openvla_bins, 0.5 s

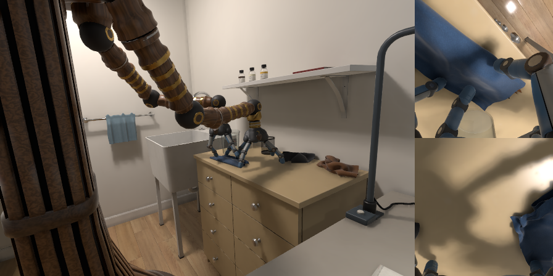R 262 124 1081, 11 99 10, -65 -1 76, 195, tips 0 -136 159, 138 0 162, 0 138 161, -138 0 162. L 80 85 1178, 7 98 18, -87 15 -48, 48, tips 0 34 179, 146 0 158, 0 -34 179, -146 0 158. Base. Camera 494, -7 -98 -18

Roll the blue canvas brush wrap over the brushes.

130 128 129 128 130 129 255 128 128 128 128 128 128 128 128 128 128 128 128 128 128 128 128 128 128 63 128 128 128 128 128 128 128 128 128 128 128 128 128 128 128
